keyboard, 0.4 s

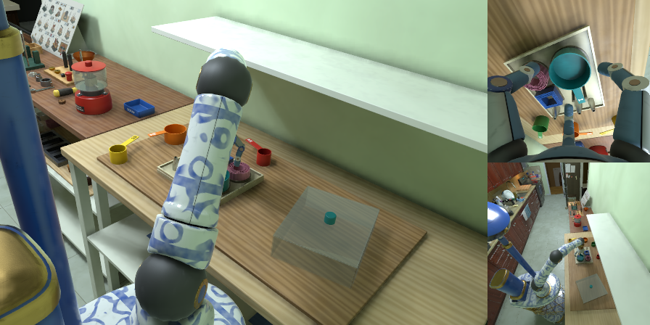R -39 604 988, -1 100 4, -100 -1 6, 99, tips 0 -58 146, 50 29 147, -50 29 147. Base. Camera 1585, 3 52 85, 100 -6 0

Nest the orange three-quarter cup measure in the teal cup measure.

> d2 r5 s2 k2 q5 l1
